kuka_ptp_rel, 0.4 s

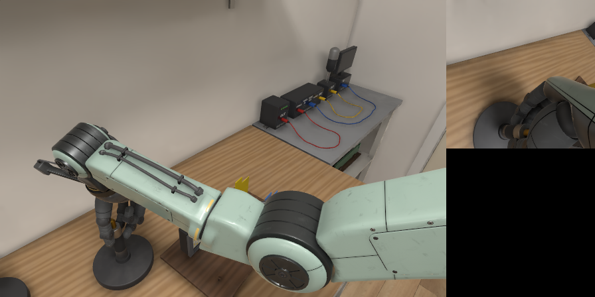R joints -11 44 58 -15 -100 83, 747 103 110, -9 36 -93, 25 -89 -37, 21, tips 19 36 148, 31 74 150, 8 78 151, -13 51 68. Torso joints 769. Base. Camera 336 297 641, 45 -67 -59, -82 -58 3

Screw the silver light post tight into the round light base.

PTP_REL {A1 -0.43, A2 1.03, A3 -1.94, A4 -0.09, A5 -2.57, A6 13.73}
GRIP(6.0)
